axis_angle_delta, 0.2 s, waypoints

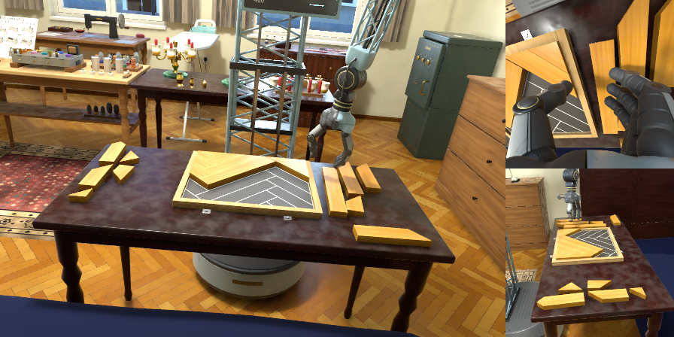R 431 228 96, -3 -11 -99, 27 96 -11, 62, tips 0 -43 176, 30 42 178, 0 42 178, -30 42 178. Camera 1653 -26 612, -90 0 -43, -4 100 8

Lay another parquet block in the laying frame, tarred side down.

position: -0.8 6.0 -0.4; rotation: 0.37 -0.11 0.92 6.5; gripper: 6.3; thumb: 0.0 0.0 0.0; index: 0.0 0.0 0.0; middle: 0.0 0.0 0.0; ring: 0.0 0.1 0.0
